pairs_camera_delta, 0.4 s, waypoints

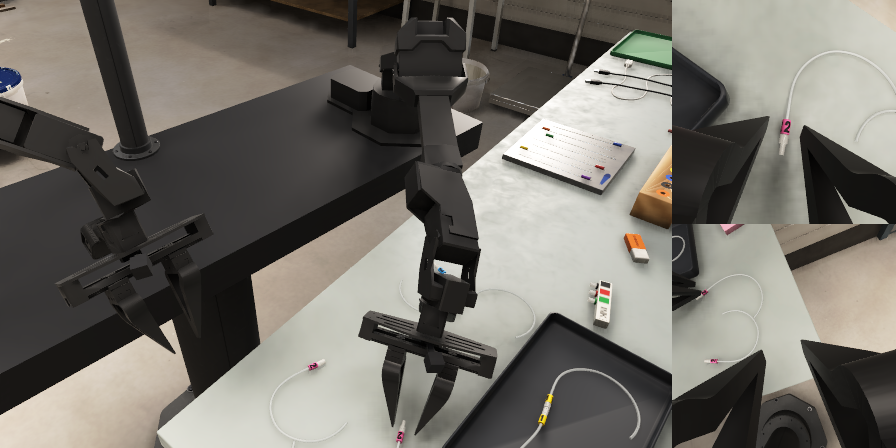R -160 114 543, 40 90 19, -73 43 -53, 28. L 81 221 600, -24 97 8, -94 -25 25, 25. Camera 572, 0 -78 -63

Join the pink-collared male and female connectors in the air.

R: rotation rx=+0.0 ry=+0.0 rz=+0.1 grip=-1 | L: position x=+0 y=+10 z=+6 rotation rx=+0.7 ry=-0.3 rz=-0.4 grip=-6
